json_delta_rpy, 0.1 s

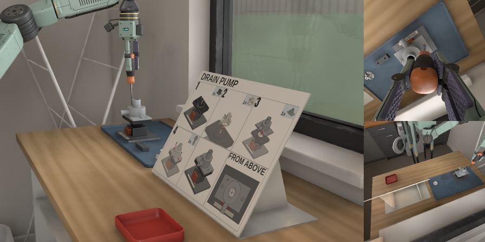R 773 89 246, 0 0 -100, 72 69 0, 31. Base. Camera -20 -1272 403, 58 78 -22, 80 -60 0

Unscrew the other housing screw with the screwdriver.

{"arm": {"grip": 0.00}}
